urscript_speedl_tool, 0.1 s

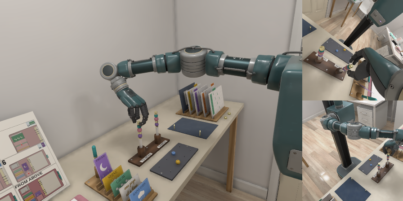R -76 316 695, -1 100 1, 80 1 -59, 25, tips 15 27 125, 24 67 125, 6 67 126, -10 40 66, -21 39 60. Base. Camera 480, -3 32 95, 100 8 0

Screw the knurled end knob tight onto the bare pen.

speedl(in_tool([-0.004, 0.004, 0.002, 0.00, 0.00, 0.00]), a=5)
rq_move(195)
set_thumb([-0.001, 0.031, 0.000])
set_index([0.000, -0.019, -0.007])
set_middle([0.000, -0.030, 0.000])
set_ring([0.000, 0.000, 0.000])
set_little([0.000, 0.000, 0.000])
set_base([0.000, 0.000, 0.00])
